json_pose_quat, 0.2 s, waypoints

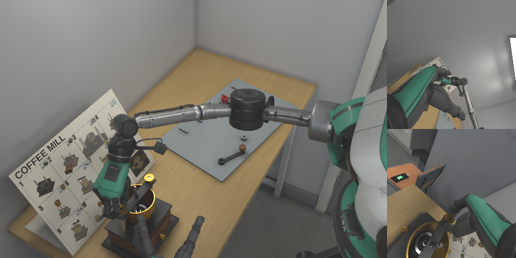R 642 -118 197, -1 1 -100, 33 94 1, 21, tips 15 29 125, 24 65 126, 6 65 125, -10 43 56, -22 41 51. L 499 56 396, -4 -98 17, -99 6 12, 96, tips 15 12 123, 21 -106 124, 4 -106 125, -13 -107 122, -28 -104 102. Base. Camera 448 534 1096, 1 -73 -69, -100 -1 0
{"right": {"position": [0.642, -0.118, 0.197], "rotation": [0.006, -0.167, -0.986, -0.005], "gripper": 0.021, "thumb": [0.015, 0.029, 0.125], "index": [0.024, 0.065, 0.126], "middle": [0.006, 0.065, 0.125], "ring": [-0.010, 0.043, 0.056], "little": [-0.022, 0.041, 0.051]}, "left": {"position": [0.499, 0.056, 0.396], "rotation": [0.584, 0.471, -0.437, 0.496], "gripper": 0.096, "thumb": [0.015, 0.012, 0.123], "index": [0.021, -0.106, 0.124], "middle": [0.004, -0.106, 0.125], "ring": [-0.013, -0.107, 0.122], "little": [-0.028, -0.104, 0.102]}, "base": [0.000, 0.000, 0.000]}

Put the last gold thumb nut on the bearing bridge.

{"right": {"position": [0.642, -0.118, 0.193], "gripper": 0.006, "thumb": [0.016, 0.039, 0.122], "index": [0.022, 0.058, 0.124], "middle": [0.006, 0.061, 0.124], "ring": [-0.011, 0.042, 0.056], "little": [-0.021, 0.041, 0.051]}}
